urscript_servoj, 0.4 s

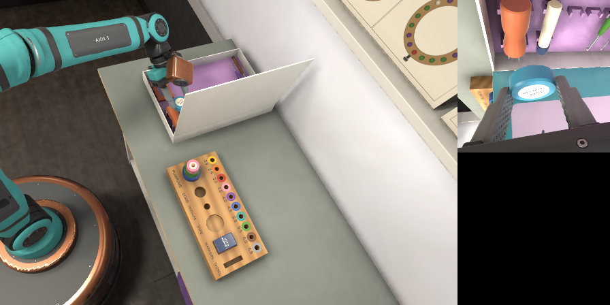R joints -10 0 111 -40 78 108, 639 -38 901, 3 -64 -77, 100 8 -2, 50. Camera 230 -516 1743, 43 25 -87, 74 -64 18
servoj([-0.1812, 0.0076, 1.9389, -0.7065, 1.3601, 1.8827])
rq_move(140)

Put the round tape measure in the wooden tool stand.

servoj([-0.1479, -0.1853, 2.1147, -0.7114, 1.3684, 1.8576])
rq_move(163)
